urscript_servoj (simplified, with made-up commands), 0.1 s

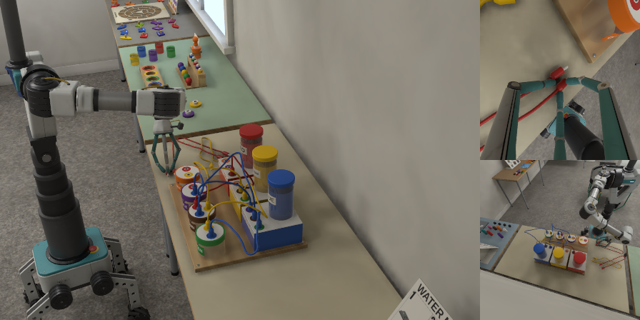R joints 88 24 -109 94 -99 96 58, 436 -140 16, -13 -44 -89, -95 -19 23, 24, tips 0 -17 199, 18 10 199, -15 9 199. Torso joints 311. Base. Camera -43 -1941 1224, 34 77 -54, 91 -42 -3
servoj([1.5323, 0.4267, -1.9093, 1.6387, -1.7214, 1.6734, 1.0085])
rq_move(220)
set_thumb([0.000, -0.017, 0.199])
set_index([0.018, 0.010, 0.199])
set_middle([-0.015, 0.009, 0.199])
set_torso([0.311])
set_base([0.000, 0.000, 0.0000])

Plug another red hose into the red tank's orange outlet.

servoj([1.5254, 0.3753, -1.9351, 1.5895, -1.7176, 1.7263, 1.0155])
rq_move(251)
set_thumb([0.000, -0.011, 0.198])
set_index([0.010, 0.006, 0.197])
set_middle([-0.007, 0.004, 0.196])
